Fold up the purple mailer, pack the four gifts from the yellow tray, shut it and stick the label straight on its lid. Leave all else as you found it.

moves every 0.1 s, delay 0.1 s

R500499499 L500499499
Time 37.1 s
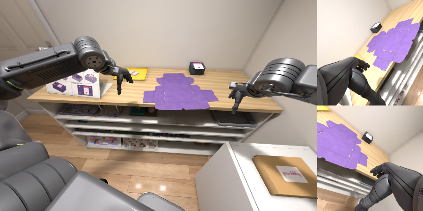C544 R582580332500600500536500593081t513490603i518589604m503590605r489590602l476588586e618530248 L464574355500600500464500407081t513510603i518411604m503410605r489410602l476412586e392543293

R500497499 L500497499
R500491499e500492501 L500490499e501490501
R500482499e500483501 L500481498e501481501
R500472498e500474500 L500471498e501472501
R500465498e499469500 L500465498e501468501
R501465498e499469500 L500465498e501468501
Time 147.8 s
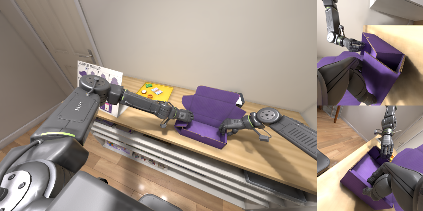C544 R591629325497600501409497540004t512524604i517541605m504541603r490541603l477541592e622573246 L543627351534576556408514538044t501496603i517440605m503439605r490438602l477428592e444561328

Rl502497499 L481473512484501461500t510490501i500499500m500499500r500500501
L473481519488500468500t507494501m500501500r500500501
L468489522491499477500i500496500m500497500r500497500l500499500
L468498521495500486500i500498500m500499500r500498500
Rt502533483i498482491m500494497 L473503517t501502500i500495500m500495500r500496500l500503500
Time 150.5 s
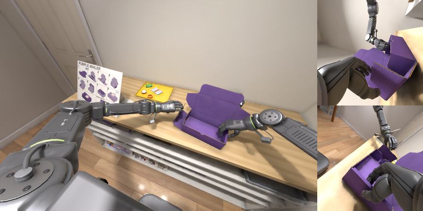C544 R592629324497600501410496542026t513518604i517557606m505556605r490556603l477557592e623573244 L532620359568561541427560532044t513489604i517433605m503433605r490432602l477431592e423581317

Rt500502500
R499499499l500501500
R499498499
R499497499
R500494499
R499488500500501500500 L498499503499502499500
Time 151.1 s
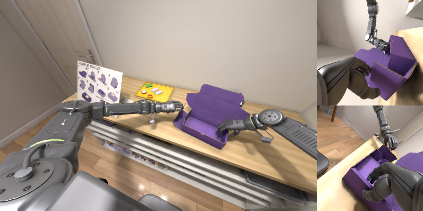C544 R592629324497600501410496542026t513520604i518559606m504558605r490559602l477561591e623573244 L532620359568561541427560532044t513489604i517433605m503433605r490432602l477431592e423581317

R496477502500502500500 L495497513497509497500
R487472507500506499500 L492498522494515495500
R473478518499512498500e496486514 L490504527492516494500
R462494525499517498500 L490512526490514493500
R460513526499517498500 L492518523489510492500
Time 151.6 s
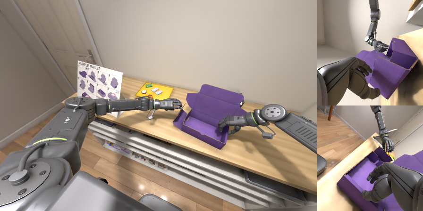C544 R589622326498600501412497547026t513520604i518559606m504558605r490559602l477561591e624570245 L530620364575559530433565537044t513489604i517433605m503432605r490432602l477431592e428578321

R466530521499514498500 L495522518489508492500
R476544513 L499522512490506493500
R486548507 L502519507492504495500
R493543503501502500500 L503513503494503497500
R496534501
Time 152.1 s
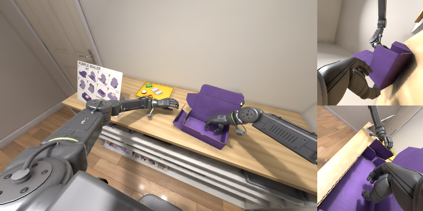C544 R577632334500600499421501561026t513520604i518559606m504558605r490559602l477561591e619573252 L529627370583555513445576534044t513489604i517433605m503432605r490432602l477431592e443585322

R498525499
R498518499
hold
hold
hold
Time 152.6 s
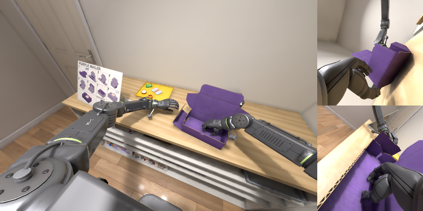C544 R576641335500600500421499562026t512519604i517558605m504558605r490559602l477561591e617578254 L529629371584554510446578533044t513489604i517433605m503432605r490432602l477431592e447587323

hold
R501508498t501504500i500498500m500499500
Rt501509498i500496499m500498499
Rt501513497i500494498m500497499
Ri500494499
Rt501508499
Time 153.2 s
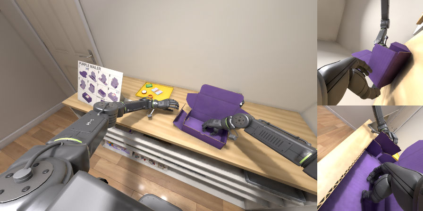C544 R576641335500600500421499562021t513523603i518557605m504557604r490559602l477561591e617578254 L530629371584554510446578533044t513489604i517433605m503432605r490432602l477431592e447587323

Rt499491503i500503502m500503502 L501499499
hold
Ri500505502m500503501
Rt499491501m500503500
Rt499490501i500504501m499503500
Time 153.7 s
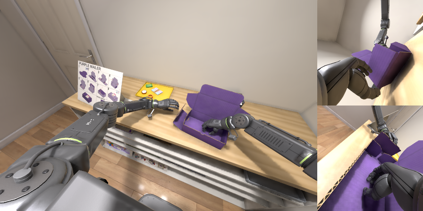C544 R576641335499600501422499562018t513526603i518557605m504557605r490559602l477561591e617578254 L530629371584554510446578533044t513489604i517433605m503432605r490432602l477431592e447587323

R501509498t499490501i500505501e498500503 L508502495
Rt500491501m500500501 L518505489
R502510498 L526506484
R502510497t500491502i500506502 L529505483
R502510497i500507501 L526500484501499500500
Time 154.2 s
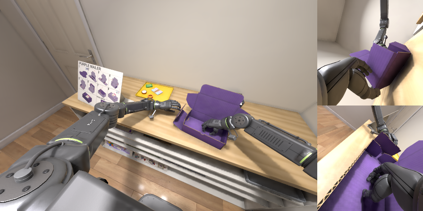C544 R576641336499600501421499562023t513522603i518556605m503559605r490559602l477561591e617577255 L534630369584554510446578533044t513489604i517433605m503432605r490432602l477431592e449588323

Rt499491502 L520494487e498496502
Rt499490502i500508501 L517489488502497499500e492493502
Ri500507501 L516487488503497500500i501499501e490493502
Rt499489502 L517487488505496500500e490495501
L519488487505495500500
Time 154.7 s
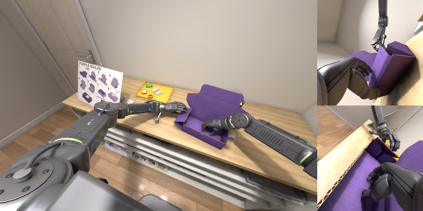C544 R577641336500600501421499562024t513522604i518559605m503559605r490559602l477561591e617577255 L542628364584553513446577533045t512489604i517432605m503432605r490432602l477431592e448587323

Rt499488501 L520490487506495501500
L520493486506495502500
Rt499487501 L520494487506495502500t501498500i499501499
L519497487506496502500
Rt499487501 L515498490505497501500
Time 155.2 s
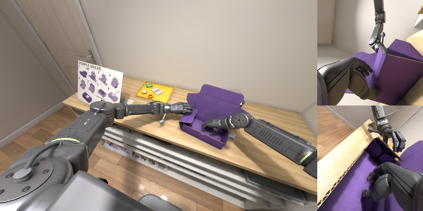C544 R577641336500600501421500562024t513522604i518559605m503558605r490559602l477561591e617577255 L548625360582553523442574535046t512490604i518432606m503432605r490432602l477431592e445587323

Ri500505501 Lt502497500
Rt499486501 L505500497501499500500
hold
hold
Ri500505501m500501500
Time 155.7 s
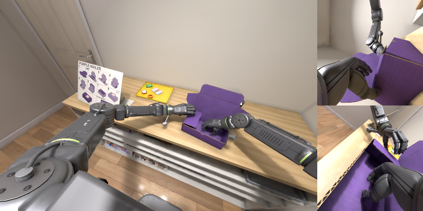C544 R577641336500600501421499562025t513521604i518559605m503558605r490559602l477561591e617577255 L552624358580553527440572537044t512489604i517433605m503432605r490432602l477431592e445588322

Rt498487501
L502506500501500501500t503498500
L503512501502500504500
Ri501504501 L506515500507500513500t503498501
L509513497514500523500
L511511495519500532500
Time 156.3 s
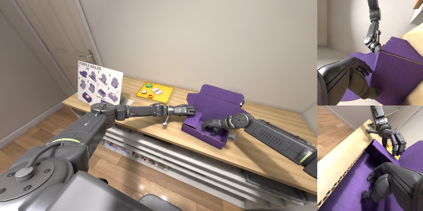C544 R577641336500600501422499562027t513519604i517559605m503559605r490559602l477561591e617577255 L552627358578555528438569538043t513488604i517433605m503432605r490432602l477431592e446588322

L511510494522500536500
L509511495523499537500i501500501
L508512496522499536500
Rt498489501 L505512497520499533500
L503511499516499528500t502495499
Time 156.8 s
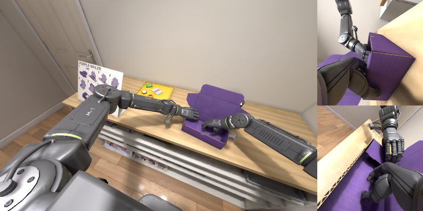C544 R577641336500600501422500562027t513519604i518559605m503559605r490559602l477561591e617577255 L555632356550574546417524550047t512491605i518432606m503432605r490432602l477431592e454568329

Rt498490502 L501508500512499520500t503494499
Lt502494499
hold
hold
Ri500502500 Lt501496500i500501499
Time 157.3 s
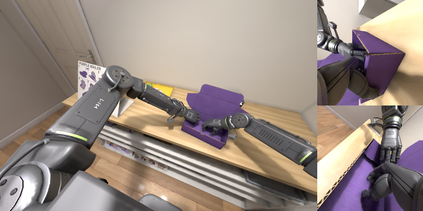C544 R577641336500600500422500562027t513521605i518560606m503559605r490559602l477561591e617577255 L555635357530576558414495551044t513489604i518432606m503432605r490432602l477431592e467553329

Rt498489500
Ri500501500 Lt501496500
Rt498489500
R501500500500500500500
Ri499500500
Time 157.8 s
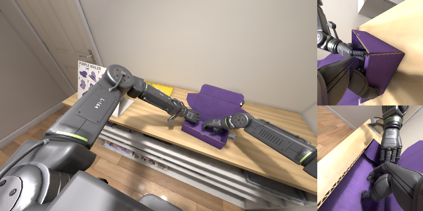C544 R576641336500600500422500562028t513519605i518560605m503559605r490559602l477561591e617577255 L555635357530576558414494551044t513489604i518432605m503432605r490432602l477431592e467552329

hold
Rt499496500
Rt500499500i500499500
R500503498t500502500
R500509497t500504500 L499500498499501500500t500497500i499501501
R500511496500499500500t501506499
